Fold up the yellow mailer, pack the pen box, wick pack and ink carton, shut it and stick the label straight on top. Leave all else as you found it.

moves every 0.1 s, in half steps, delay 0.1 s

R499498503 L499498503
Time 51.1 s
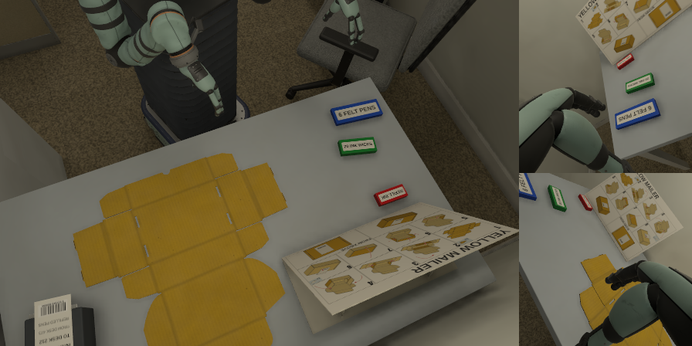C568 R480700380500600500567500426081t513490603i518589604m503590605e420708421 L564684424500600500433500574080t513510603i518411604m503410605e514695473

B500496495
L498496501 B499487481
B498476464
B497466450
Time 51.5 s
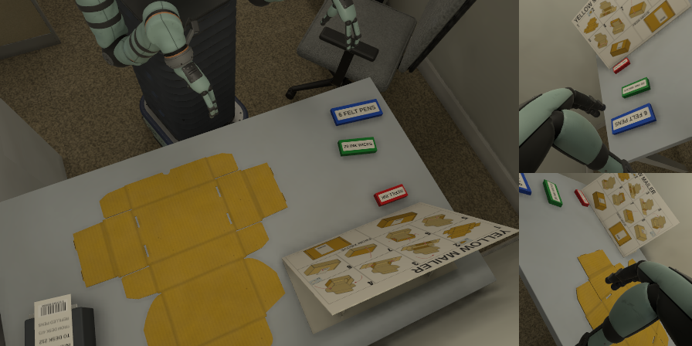C568 R472699376499600500563500422081t513490603i518589604m503590605e412708420 L557684416499600500438500578080t513510603i518411604m503410605e509695465

B497459441
B496456436
B496458438
R504494507 B496463445
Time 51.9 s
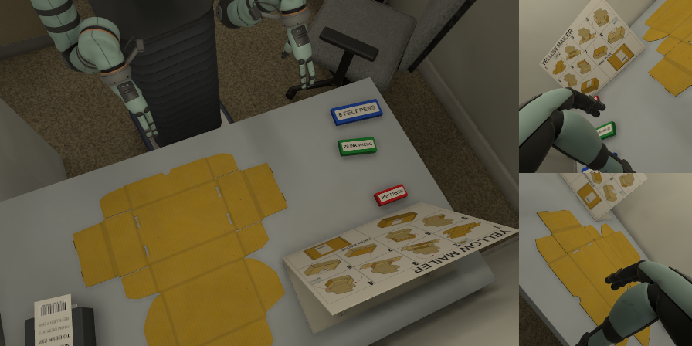C568 R434700362500600501547500412081t513490603i518589604m503590605e386708417 L525684384500600501453500588080t513510603i518411604m503410605e490695444

B497471457
B499482473
hold
hold
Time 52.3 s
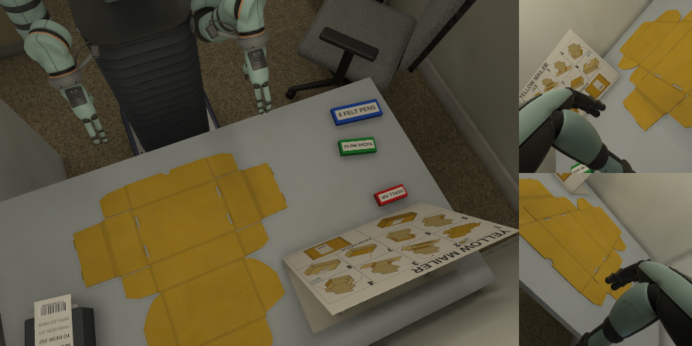C568 R416700359501600500539500408081t513490603i518589604m503590605e374708418 L509683373501600500461500592080t513510603i518411604m503410605e479695435

R508496503
hold
hold
hold
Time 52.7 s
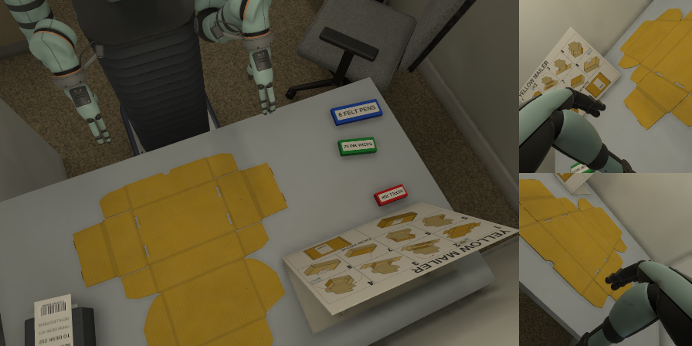C568 R418699359500600500539500408081t513490603i518589604m503590605e374708418 L511684374500600500461500592080t513510603i518411604m503410605e480695435

hold
hold
hold
R502498504 L502500504
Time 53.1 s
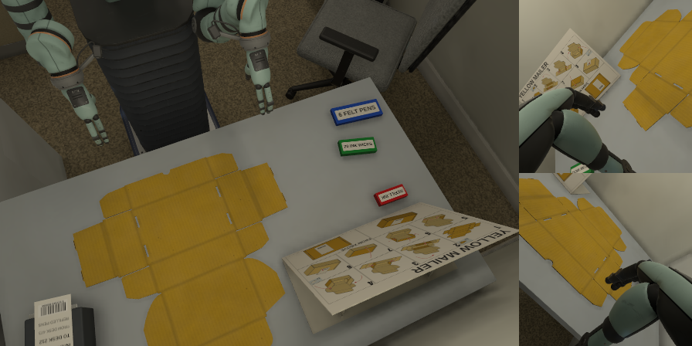C568 R417700359500600500539500408081t513490603i518589604m503590605e374708418 L511684374500600500461500592080t513510603i518411604m503410605e479695435

R499510503e475508481 L499510503e522516504
R498526501e454520463 L498524501e541536506
R498540501e451532458 L500540500e546550506
R500548500502500499500e462538470 L502550499501500502500e547556508
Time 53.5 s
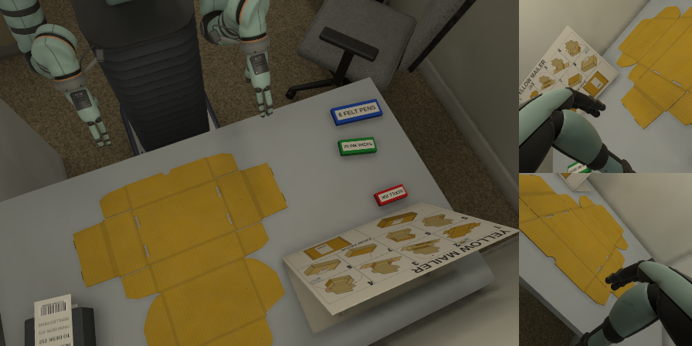C568 R417706359500600500539500408081t513490603i518589604m503590605e365712412 L510690374500600500461500592080t513510603i518411604m503410605e487702437

R500548500e484544486 L501550502e542554508
R501542502500500500500e500546496 L499542503e533550503
R499540503e502544495 L500538504e530546501
R499538503e496542488 L499536503e530544498
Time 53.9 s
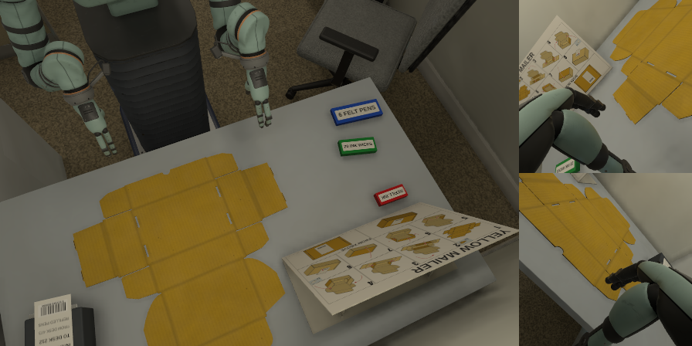C568 R417717359500600501539501408081t513490603i518589604m503590605e363722410 L511701373499600501461499592080t513510603i518411604m503410605e495714439

R499536503e498544487 L501536502e532544497
R501534502e498544483 L501534502e531544495
R501528502e508544485 L499526503e528540488
R499514503e524544490 L499514503499500498500e521532480
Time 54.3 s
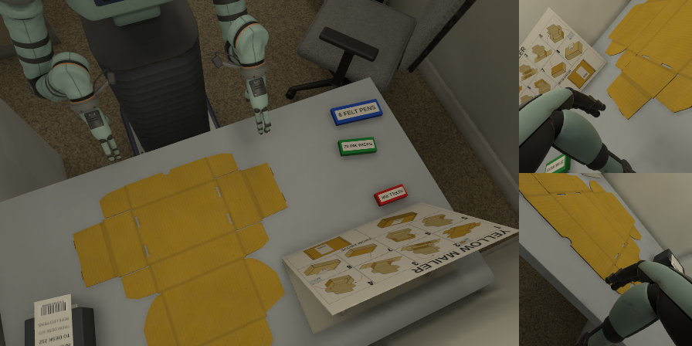C568 R417725359500600501539501408081t513490603i518589604m503590605e363732407 L511709374499600501461499592080t513510603i518411604m503410605e501724438

R499500503497500499500e521524496 L499500503e527512491
Re506504499 L497494504498500501500e522498500
R499494503500500500500
L498496505
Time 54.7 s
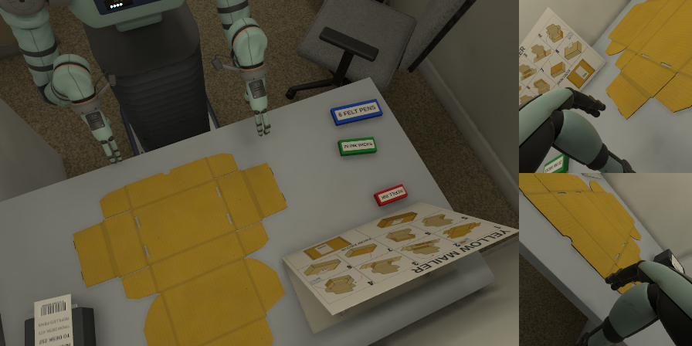C568 R417725359500600500539500408081t513490603i518589604m503590605e366735407 L510709374500600500461500592080t513510603i518411604m503410605e504725436

hold
R501500488 L501500493502500499500
R503500453502500504500 L506508468504500498500e553478498
R506500420501500506500 L508514446505500497500e565468491
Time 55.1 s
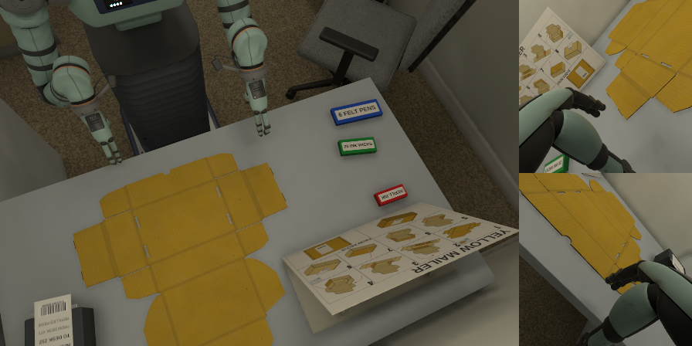C568 R418725354499600501539501408081t513490603i518589604m503590605e367734403 L511710371501600501461499592080t513510603i518411604m503410605e509723436

R509498408501498506500 L513518437505500497500
R507498409501498506500 L510516436505500497500
R507498409501500506500 L509514439505500497500
R505498410501500506500 L508514442504502498500
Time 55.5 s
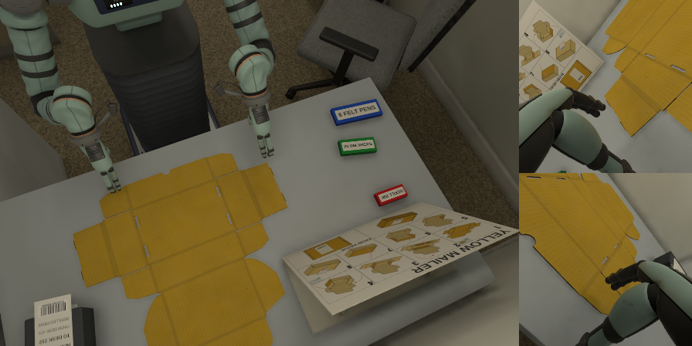C568 R420726334493600503539505408081t513490603i518589604m503590605e368727388 L514714357503600507461495592080t513510603i518411604m503410605e515716430

R506496407501500506500 L509516439504502498500
R509498408500500504500 L511516438504500495500
R507498409500500504500 L511516438504500495500
R507498409499498507500 L508516437505500497500
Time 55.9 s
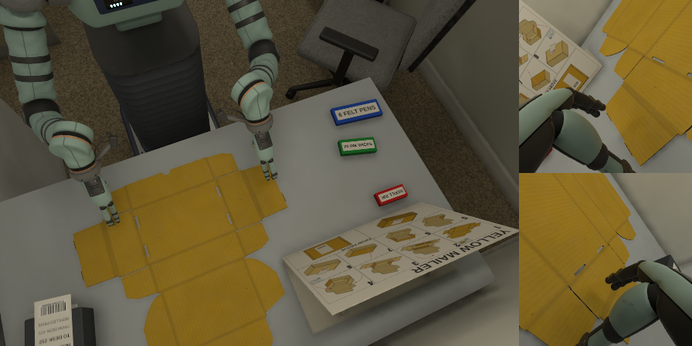C568 R422726313489599505539509408081t513490603i518589604m503590605e370718375 L516719343505599512461491592080t513510603i518411604m503410605e517709423

R506498407499498507500 L509516439504500498500
R506498407500500504500 L509516439503500496500
R507498409500500504500 L508516437504500495500
R507498409499498507500 L508516437505502497500
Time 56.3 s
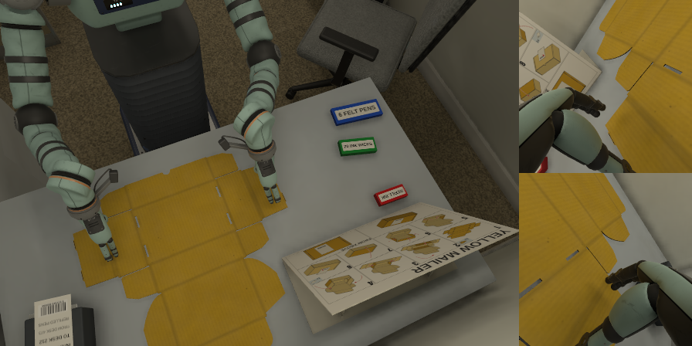C568 R424726292484599507539512409081t513490603i518589604m503590605e376705363 L519723329507598517460488591080t513510603i518411604m503410605e515699413

R509498408499498507500 L509516439504502498500
R506496420498500505500 L509512448503500496500
R503494458 L506504472
R500496491
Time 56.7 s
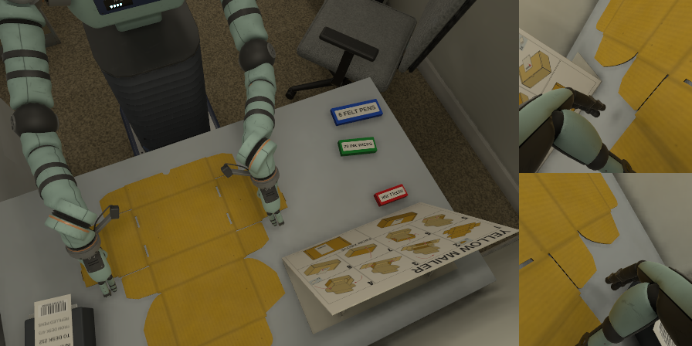C568 R425726276480598507539515409081t513490603i518589604m503590605e385691356 L521726318509598520460485591080t513510603i518411604m503410605e510687405

hold
hold
hold
L499498503
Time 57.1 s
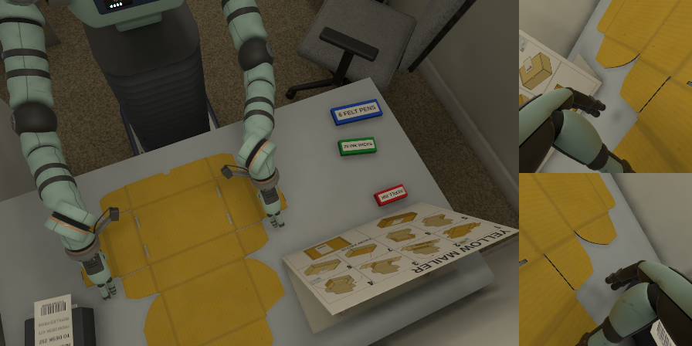C568 R425726276480598506539514409081t513490603i518589604m503590605e385691356 L521726318509598519460486591080t513510603i518411604m503410605e510687405

R500496504 L498496505
R499494507
hold
hold
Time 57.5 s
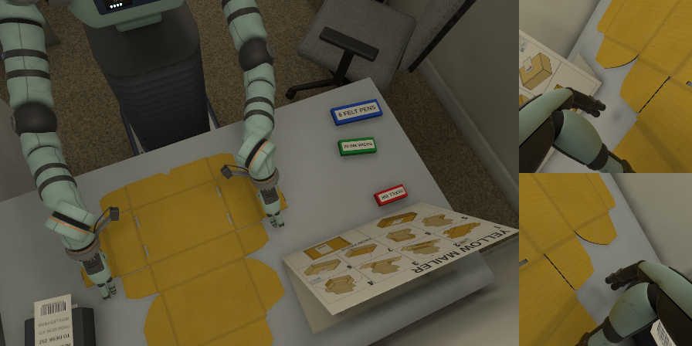C568 R425726276480598506539514409081t513490603i518589604m503590605e384692356 L521726318509598519461486591080t513510603i518411604m503410605e510688405

hold
R498526510 L495528507
R497554515 L489556510498502501500
R499548512 L490548507
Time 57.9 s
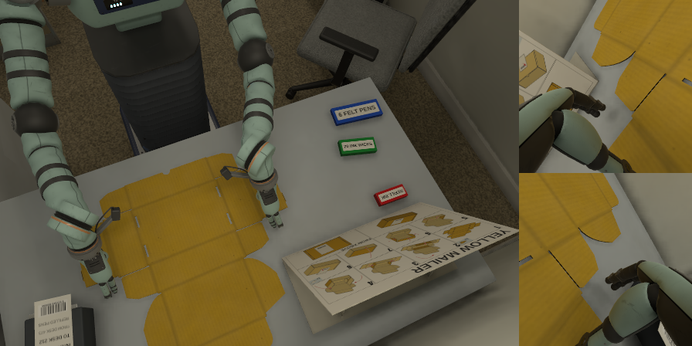C568 R424732278480598506539514409081t513490603i518589604m503590605e383695357 L520732319509598519461486591080t513510603i518411604m503410605e510691406

R502526508 L495526503
R501508506 L497510504
R500506504
R501506502503500501500
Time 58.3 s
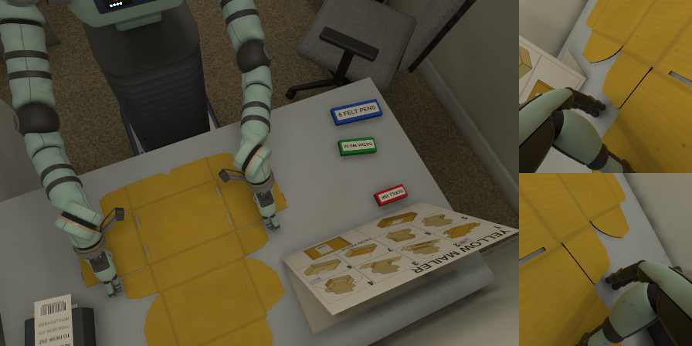C568 R425735278480598505539513409081t513490603i518589604m502591605e383696358 L519735319509598518461487591080t513510603i518411604m503410605e509692406

hold
R502504504m502499501 L499504503
R505500511m502499501 L491500505m502501501
R507498519m503498501 L482498509
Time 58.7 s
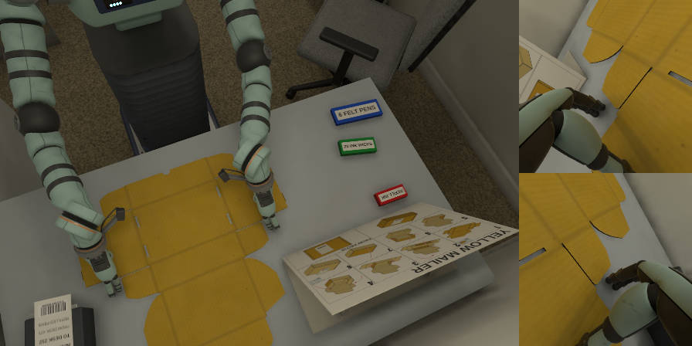C568 R425735279480598505539513409081t513490603i518589604m502591605e383697358 L519736319510598517461488591080t513510603i518411604m502409605e509692407

R499498530 L479496520
R491498539 L480498535
R480498553m502496501 L478498554e516542532
R473498566 L476498566m501503501
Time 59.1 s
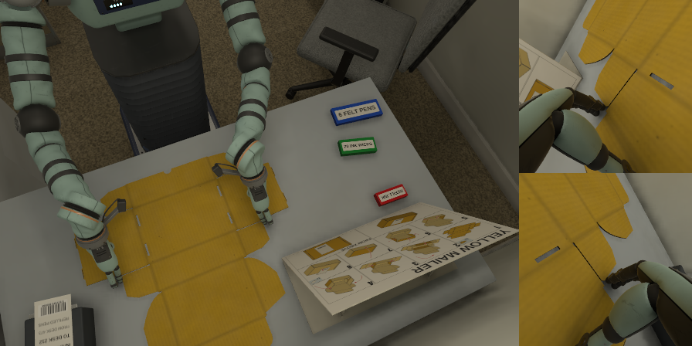C568 R424735286480598505539513409081t513490603i518590604m505591605e378704362 L514735325509598518461487591080t513510603i518410604m504409605e511700412

R471498571m500496501e457542531 L473498570
R470498569 L473498570m500503501
R472500568 L473498570
R477500568 L477500570
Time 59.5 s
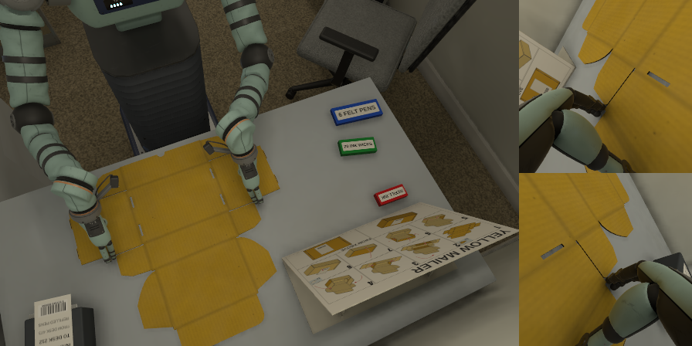C568 R418735301481598505539513409081t513490603i518589604m504589605e369714370 L508735340509598517461487591080t513510603i518410604m504411606e511712422

R494500564m499499501 L497500564
R515500560 L517500559
R527500556 L527500556m499501500
R528500555 L529500557
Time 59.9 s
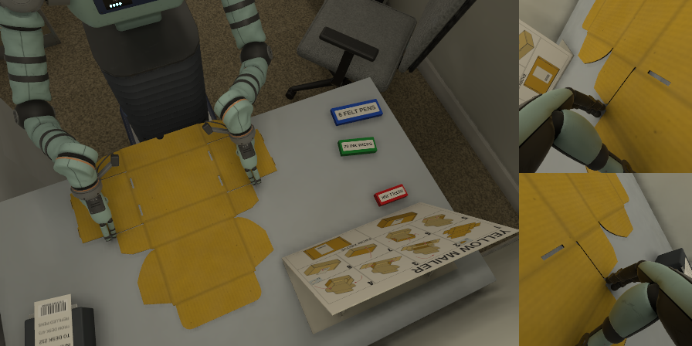C568 R419735314480598505539513409081t513490603i518590604m503590606e368720377 L509735353509598517462487591080t513510603i518410604m504411606e513719432

R529500557m501498500 L529500557m499500500e519516542
R527500558 L529500557e521514541
R527500558 L528500555
R523500558 L525500557m500501500
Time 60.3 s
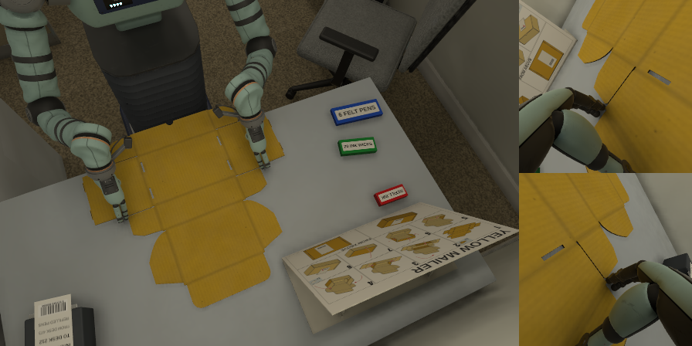C568 R425735326480598505539513409081t513490603i517590604m503589605e372725383 L515735364509598517462487591080t513510603i518410604m503410605e516723442

R506500555i501499500m502499500 L507498557
R490500550 L491498552
R488498533 L489498531
L494498510
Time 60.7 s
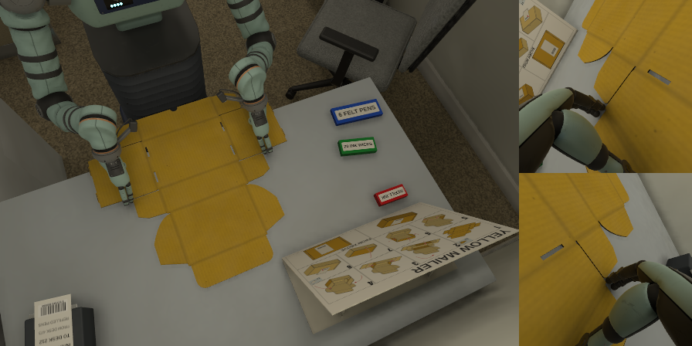C568 R424735336480598506539513409081t513490603i518589604m504589605e373729390 L515735374509598518462487591080t513510603i518410604m503411605e515727450

hold
Rm499500500
R498498501m499501500 L501496502
R499486498 L504484500
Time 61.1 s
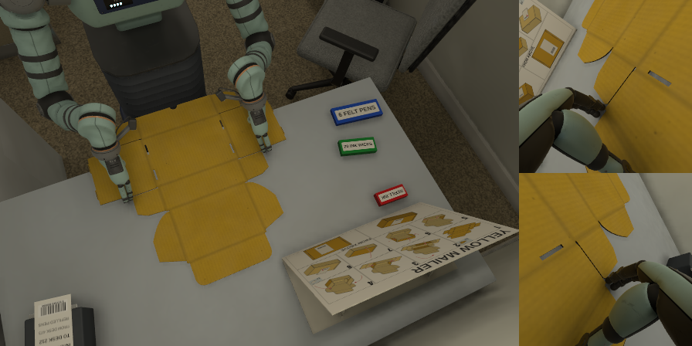C568 R424735336480598506539514409081t513490603i518589604m504589605e373729390 L515735374509598518461486591080t513510603i518410604m503411605e515727449

R499466498m499501500e521492489 L508466498m500499500
R500438500e535486480 L506440499
R500422500e544480473 L501422502
R498446501e532484479 L499446503
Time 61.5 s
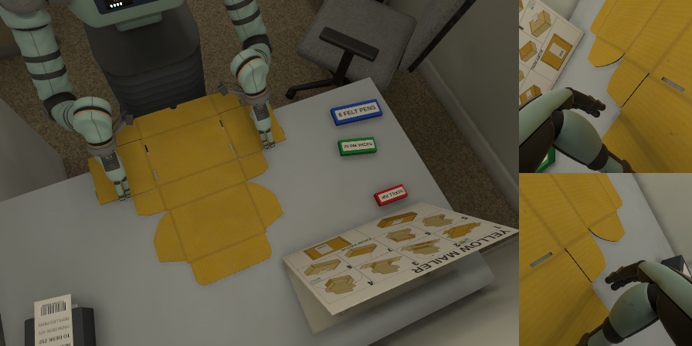C568 R424724335480598507539514409081t513490603i518589604m503589605e380726386 L516724374508598518462486591080t513510603i518411604m503410605e510726442

R498480501e511494490 L499480503
Re500498496 L499494503
hold
hold
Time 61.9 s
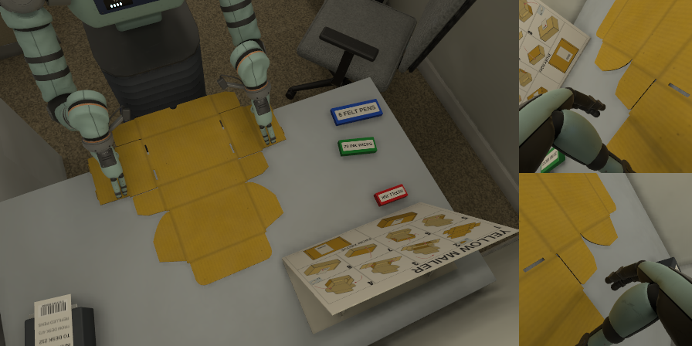C568 R424722335480598507539514409081t513490603i518589604m503589605e382726386 L516721374509598519461486591080t513510603i518411604m503410605e508726440

hold
R499496503
L498496501
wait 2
R499494503e492494493 L497494504e507496501
R499482503e476476483 L497482504e510482502
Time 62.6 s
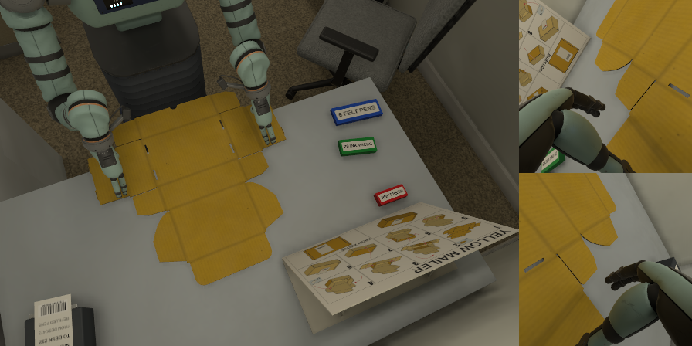C568 R424721335480598507539514409081t513490603i518589604m503589605e382725385 L516721374509598519461486591080t513510603i518411604m503410605e508725440

R499464503e471456483 L499464503e512462505
R498452505e476444492 L497452504e512446510
R498452505e479442499 L497452504e513442511
R499460503e478444500 L499460503e517444516
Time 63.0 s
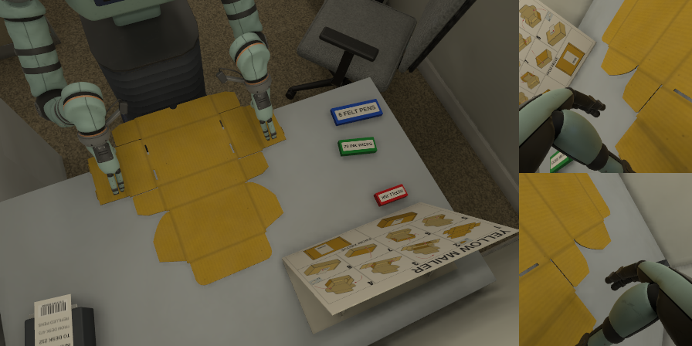C568 R424712335480598506539514409081t513490603i518589604m503589605e378715384 L516712374509598518461486591080t513510603i518411604m503410605e509716441

R500474500e479458499 L501474502e516458514
R500492500e488480499 L500492500
Re497498499 L500500500
hold
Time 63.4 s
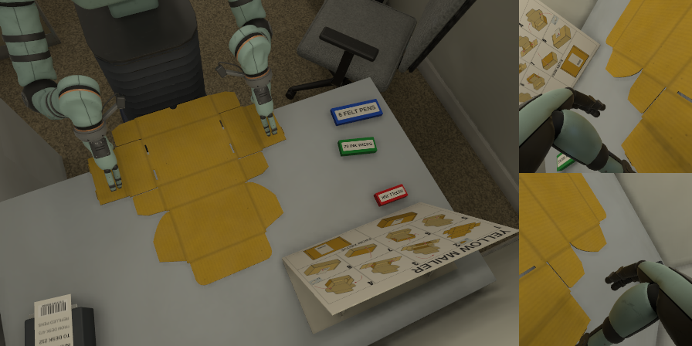C568 R424710335480598507539514409081t513490603i518589604m503589605e375709384 L516710374509598519461486591080t513510603i518411604m503410605e512710443

hold
hold
R494492496499502489500 L465512502497514504500
R488490490499504480500 L433530501495528507500
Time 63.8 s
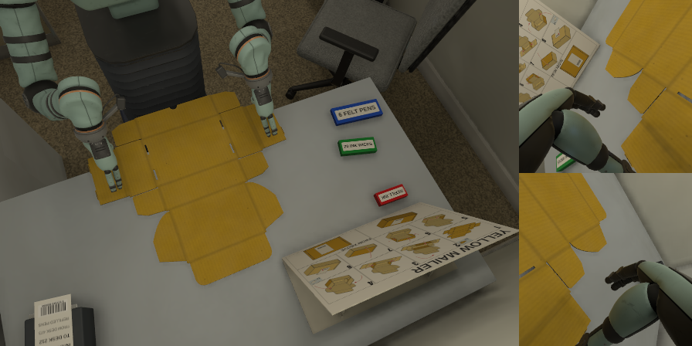C568 R424710334483598507539513409081t513490603i518589604m503589605e374709384 L513712374508598518466486593080t513510603i518411604m503410605e511711444

R485488488498506479500 L422534502493532508500
R486488487498506479500 L422534502493532508500
R486490487498506479500 L422536502493534508500
R487492489498504479500 L422538502494534510500
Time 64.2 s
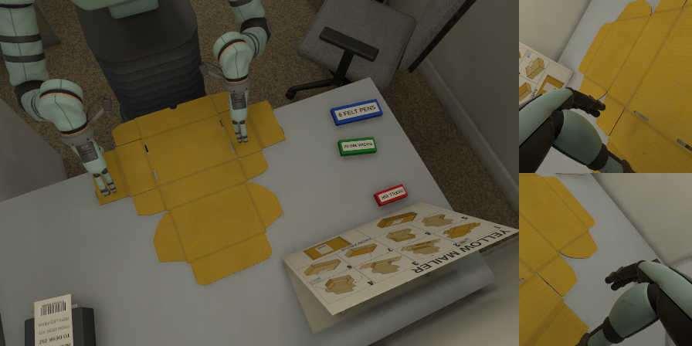C568 R422708331500600506536506407081t513490603i518589604m503589605e368710384 L496720373507599511490490599080t513510603i518411604m503410605e511714450

R487490489498504479500 L424536501494532510500
R489490488500506478500 L424536501493532508500
R489490488500506478500 L428536501493530508500
R486490487498506479500 L439534500495526507500
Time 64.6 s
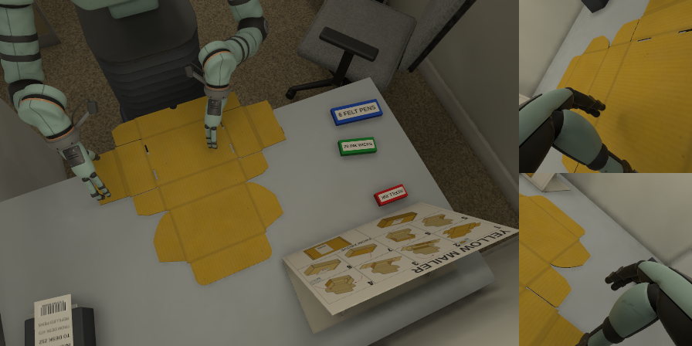C568 R420707328517598506533500406081t513490603i518589604m503589605e364711386 L480728372503600505514495599080t513510603i518411604m503410605e509716453

R486490487498504479500 L465530502496516506500
R489490488498504479500 L490528503
R490492489498506479500 L499526503
R491488487497506477500 L501524502497500499500
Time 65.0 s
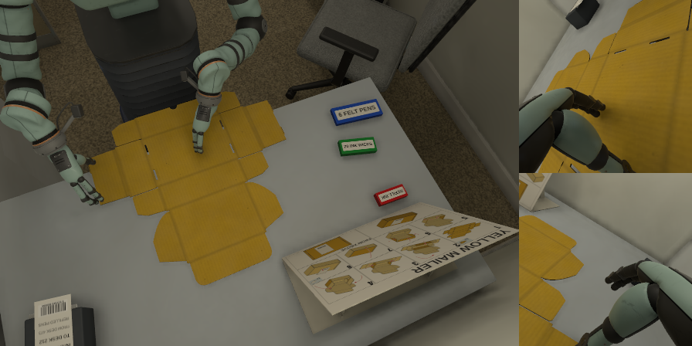C568 R418705324533594504529494405081t513490603i518589604m503589605e361712389 L475735372501600503521496598080t513510603i518411604m503410605e508717456

R501472472497506472500 L500514504487500496500
R515454459495506469500 L499510507478500491500
R520446451495504469500 L500506504472500490500
R520446451494504467500 L501504506470500490500
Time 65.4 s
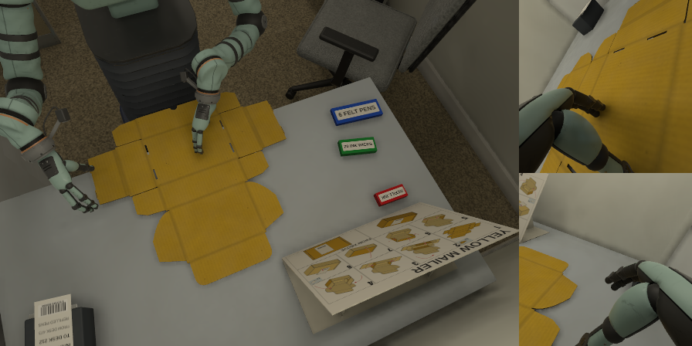C568 R421697316553585500523486404081t513490603i518589604m503589605e363711387 L475736372506599487521511597080t513513603i518411604m503410605e508719463

R521446453494506467500 L500506509469500489500
R524446454494506467500 L500506509468500490500t500497501
R537450454494504471500e544486477 L501508506468502490500
R552456453493502474500e553482475 L503508505467502488500t501497501
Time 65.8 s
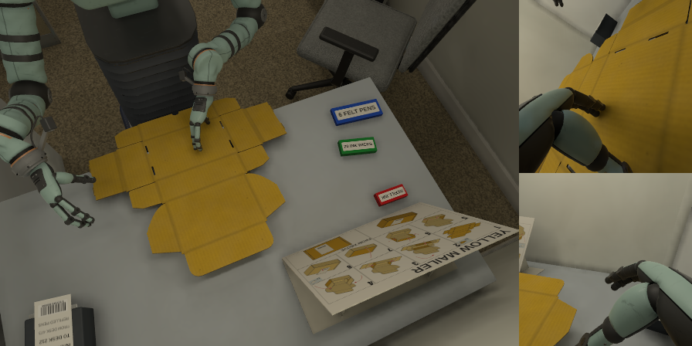C568 R427685305572569496516478404081t513490603i518589604m503589605e371708382 L474736373514593465523531592080t512513602i518411604m503410605e508720472

R560460451493500477500e553478475 L503508505467500488500t501496502
R565462451494500479500 L502508504469500487500m500501501
R566462453494500479500 L502508504469500487500t501495502
R561464457494500479500 L504508503469502489500
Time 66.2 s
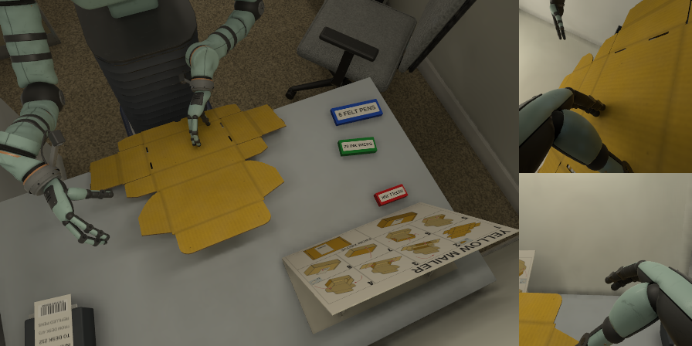C568 R441676294583555494512471405081t513490603i518589604m503589605e382702376 L474735374523580445527549583080t513512603i518411604m504410605e505721482

R538478474495500487500 L504508500480502492500
R513492491 L504508495t500495502m500502500
R504498498 Lt500495502
hold
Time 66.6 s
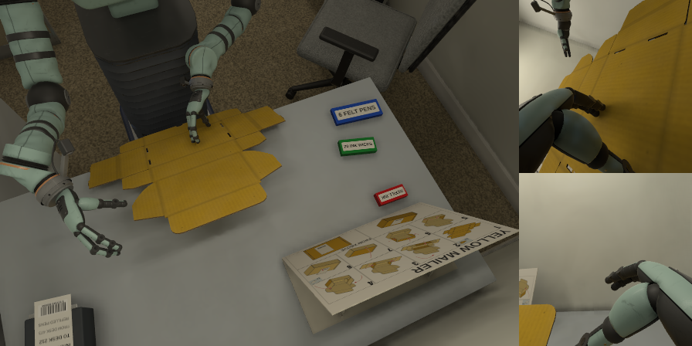C568 R446673291586550493510469405081t513490603i518589604m503589605e385699374 L474735375525575439529555578080t513512603i518411604m503409605e504722485

R507502496 Lt501494502m501503501
R529516474
R551532451e520470478
R556542447500502500500e516464474 Lt501494502m501504501
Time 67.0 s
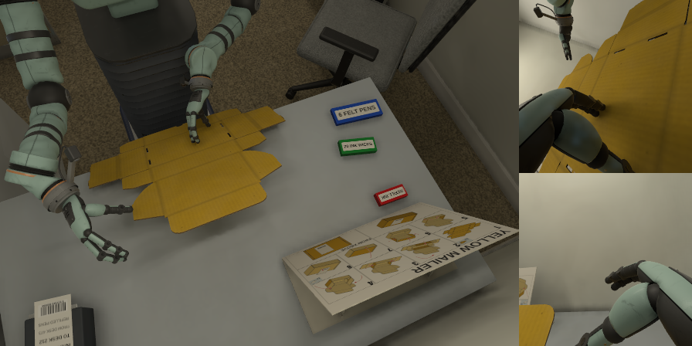C568 R452677286586550493510469405081t513490603i518589604m503589605e388696372 L474735375525575439529555579080t513511603i518411604m503409605e504722485

R549544455e516466478
R539542466e522472486
R537540476e524478490 Lt501493502m501504501
R543528491e519484493
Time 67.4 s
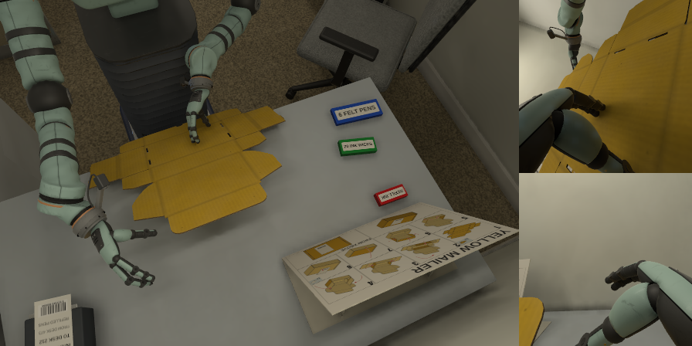C568 R461687278586550492510469405081t513490603i518589604m503589605e392689368 L474735375525575439529555579080t513512603i518411604m503409605e503722485

R546516506e514490497 Lm501505501
R546502515e514496502 Lt501492502
R543496518e513500503 L505508493501500502500
R526488516e503502501 L504508491510500506500
